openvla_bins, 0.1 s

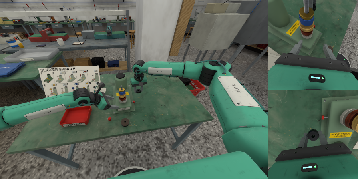R 33 11 729, 1 73 68, -96 20 -20, 39. L -132 88 617, 61 25 76, 52 59 -61, 77. Base. Head -9 43. Camera 607, 0 -73 -68

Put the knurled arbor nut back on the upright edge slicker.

114 119 119 128 125 125 67 133 146 123 126 132 137 178 128 128 128 128 128
